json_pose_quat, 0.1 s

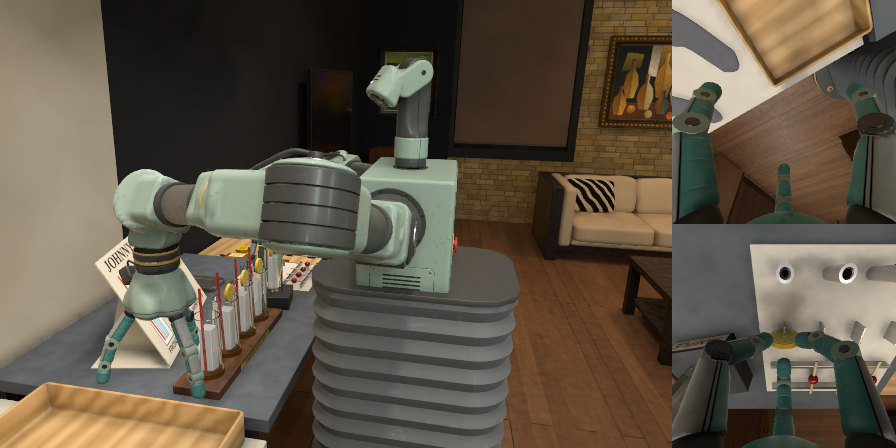R 536 -532 72, 0 0 -100, -49 -87 0, 30, tips 0 -23 146, 20 11 146, -20 11 147. L 320 439 272, 0 0 -100, 0 -100 0, 142, tips 0 82 147, 71 -41 147, -71 -41 147. Base. Camera -65 1047 670, 21 -94 -26, -97 -22 1
{"right": {"position": [0.536, -0.532, 0.072], "rotation": [0.002, 0.967, -0.253, -0.002], "gripper": 0.030, "thumb": [0.000, -0.023, 0.146], "index": [0.020, 0.011, 0.146], "middle": [-0.020, 0.011, 0.147]}, "left": {"position": [0.320, 0.439, 0.272], "rotation": [0.001, 1.000, 0.000, -0.001], "gripper": 0.142, "thumb": [0.000, 0.082, 0.147], "index": [0.071, -0.041, 0.147], "middle": [-0.071, -0.041, 0.147]}, "base": [0.000, 0.000, 0.000]}

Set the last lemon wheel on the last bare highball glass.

{"right": {"position": [0.536, -0.531, 0.056], "rotation": [0.001, 0.967, -0.253, -0.001], "gripper": 0.023, "thumb": [0.000, -0.019, 0.146], "index": [0.016, 0.009, 0.146], "middle": [-0.016, 0.010, 0.147]}, "left": {"position": [0.320, 0.438, 0.272]}}
